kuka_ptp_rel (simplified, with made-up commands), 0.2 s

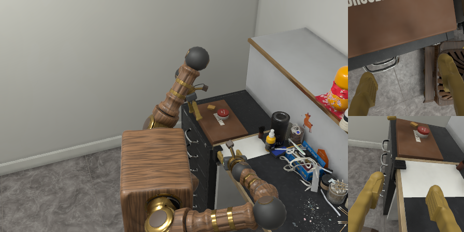R joints 114 16 67 121 28 6 78, 320 161 157, -2 90 -44, 100 2 0, 60. L joints 149 13 -73 124 56 -58 81, 225 511 107, 26 -20 -94, 22 -94 26, 85. Torso joints 137. Camera 21 -997 1286, 5 79 -62, 100 -8 -2

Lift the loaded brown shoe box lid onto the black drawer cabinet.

L: PTP_REL {A1 0.39, A2 -0.56, A3 -0.78, A4 -0.42, A5 -0.89, A6 -0.99, A7 0.67}
